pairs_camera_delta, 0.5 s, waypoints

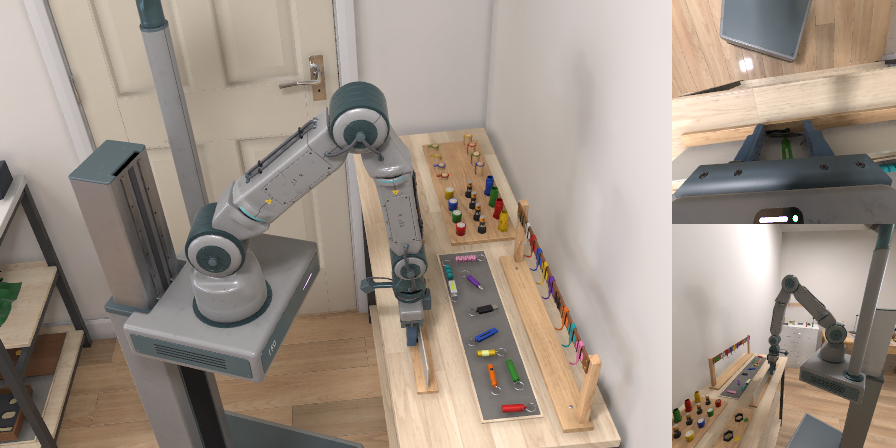R 163 232 1599, 8 74 67, -3 -67 74, 55. Base. Camera 1218, -7 -78 -62

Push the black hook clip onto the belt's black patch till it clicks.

position x=-7 y=-87 z=-71 rotation rx=+0.0 ry=+0.0 rz=-0.1 grip=-6 | base forward=+0 left=+0 turn_left=+0.0
